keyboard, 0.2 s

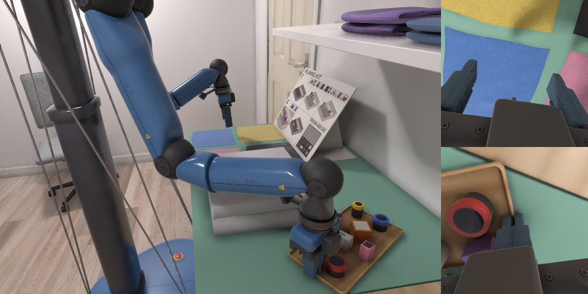R 161 501 433, 0 100 0, -79 1 -62, 3. L 2 425 1168, 10 99 1, 12 0 -99, 94. Base. Camera 517, -3 43 90, 100 6 0

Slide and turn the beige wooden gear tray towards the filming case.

R> a23 w1 e6 x3
